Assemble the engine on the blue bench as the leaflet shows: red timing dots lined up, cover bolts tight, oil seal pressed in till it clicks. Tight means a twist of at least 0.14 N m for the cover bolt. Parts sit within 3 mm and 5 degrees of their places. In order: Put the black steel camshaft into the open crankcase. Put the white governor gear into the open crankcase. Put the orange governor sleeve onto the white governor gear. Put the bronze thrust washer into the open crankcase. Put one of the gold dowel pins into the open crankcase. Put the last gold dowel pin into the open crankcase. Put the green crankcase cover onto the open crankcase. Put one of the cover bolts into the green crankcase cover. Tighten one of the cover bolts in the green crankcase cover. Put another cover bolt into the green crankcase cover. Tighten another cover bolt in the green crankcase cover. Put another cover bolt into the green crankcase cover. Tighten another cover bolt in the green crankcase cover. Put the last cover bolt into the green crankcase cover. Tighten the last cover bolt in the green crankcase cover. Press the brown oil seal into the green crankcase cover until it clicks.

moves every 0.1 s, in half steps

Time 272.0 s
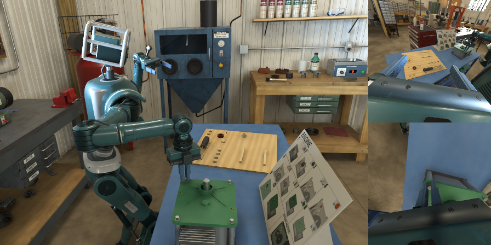C522 R496642460500600501596499527009e422590446 L467576641572525435431512428110e409634692

R500500500502610501500e500494500
R498500499500610500500
R498500499501608498500e499496502
R498500499503608499500
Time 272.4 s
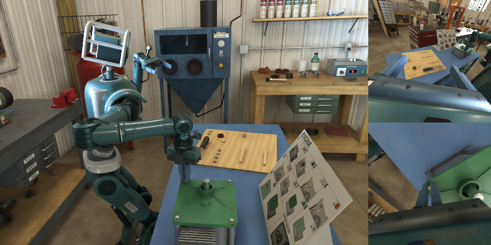C522 R496642460501600500586500449009e422588446 L467576642572525435431511428110e409634692

R498500499503608499500
R497500501502610501500e499490502
R497500501502610501500
R497500501502608501500e500498500
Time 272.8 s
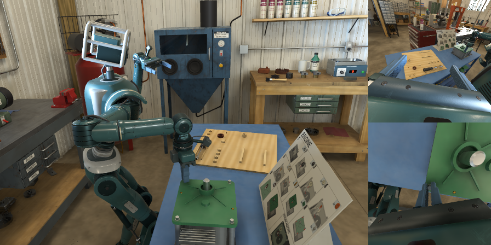C522 R497642460501600500523500403009e422586447 L467576641572525435431511428110e409634692

R497500501502608501500
R497500501502608501500
R496500502503610502500e499488502
R496500502503608502500
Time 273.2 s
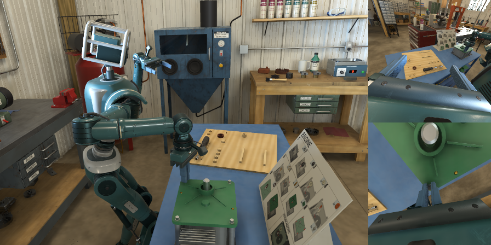C522 R496642460501600500446500416009e422584447 L467576641572525435431512428110e409634692

R496500502503608499500e499494502
R496500502503608499500
R498500503504608501500
R498500503503610502500e502490501
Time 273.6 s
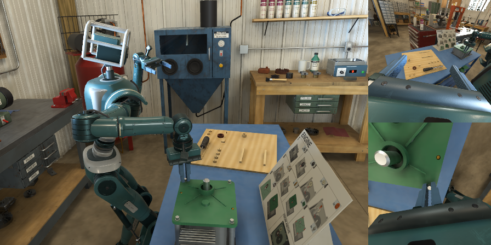C522 R496642460501600500402501481009e422582447 L467576641572525435431512428110e409634692

R498500503503610502500
R498500503503608499500e501490503
R499500504503608499500
R499500504503602499510e503490502
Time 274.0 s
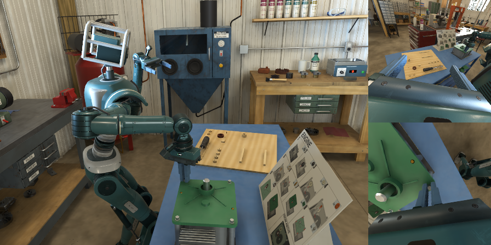C522 R496642460501600500418501557009e422579448 L467576641572525435431512428110e409634692

R501500503503564499507
hold
hold
R500500500500492500500
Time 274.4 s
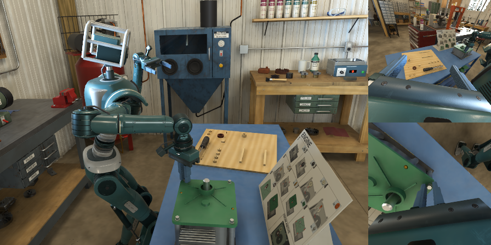C522 R496642460501600500430500571016e422579448 L467576641572525435431512428110e409634692

R499500502500456500500
R499500502499416502500e499512497
R500500500497396501500
R501500498498390499500e499516497
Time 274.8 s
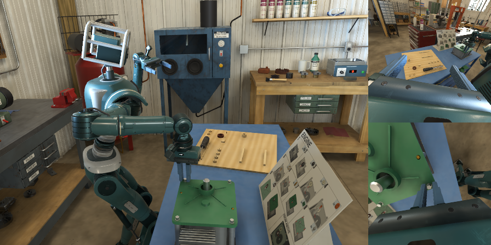C522 R496642460500600500402500518016e422580447 L467576641572525435431512428110e409634692

R500500500498390499500
R500500500497392501500e499512497
R500500500497392501500
R500500500500392500500e497512498
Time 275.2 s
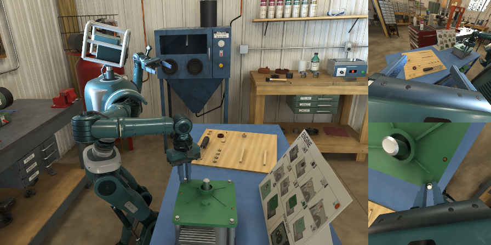C522 R496642460500600500419500442016e422583447 L467576641572525435431512428110e409634692

R500500500500392500500
R500500500497390501500e499514497
R500500500497390501500
R500500500498392499500
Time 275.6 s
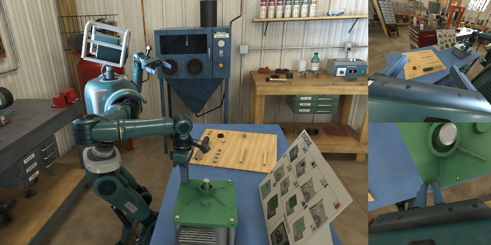C522 R496642460500600500486500401016e422585447 L467576641572525435431512428110e409634692

R500500500498392499500e498512499
R500500500498392499500
R500500500499392502500
R500500500497392501500e503506499
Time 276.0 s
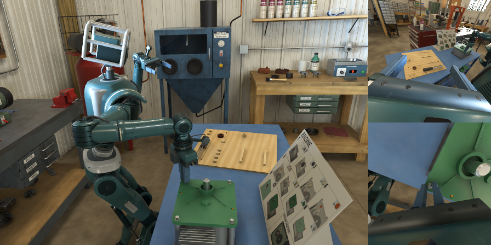C522 R496642460500600500561500421016e422587446 L467576641572525435431512428110e409634692

R500500500498390499500
R500500500500390500500e498510499
R500500500499392502500
R500500500497392501500e501510498
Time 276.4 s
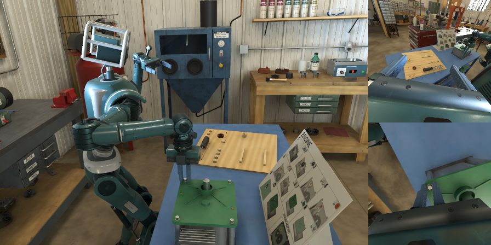C522 R496642460500600500599500490016e422588446 L467576641572525435431511428110e409634692

R500500500498390499500
R500500500498392499500e500508500
R500500500497392501500
R500500500497390501500e498510499
